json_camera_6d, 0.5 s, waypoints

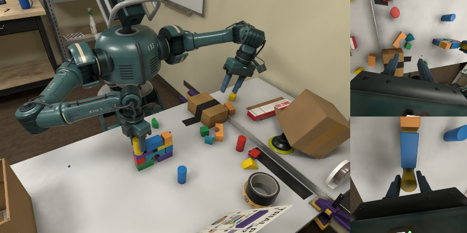R -134 103 861, 1 78 63, 72 43 -55, 41. L 213 -106 934, -29 81 51, -89 -3 -46, 50. Base. Camera 744, 0 -78 -63
{"right": {"position": [-0.134, 0.103, 0.861], "rotation": [0.696, -0.453, 0.557, 0.718, 0.430, -0.547], "gripper": 0.041}, "left": {"position": [0.213, -0.106, 0.934], "rotation": [0.360, 0.586, -0.726, -0.886, -0.028, -0.462], "gripper": 0.050}, "base": [0.000, 0.000, 0.000]}

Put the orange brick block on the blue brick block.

{"right": {"position": [-0.134, 0.087, 0.848], "rotation": [0.696, -0.453, 0.557, 0.718, 0.431, -0.547], "gripper": 0.046}, "left": {"position": [0.221, -0.114, 0.956], "rotation": [0.348, 0.588, -0.730, -0.905, 0.007, -0.426], "gripper": 0.050}, "base": [0.000, 0.000, 0.000]}
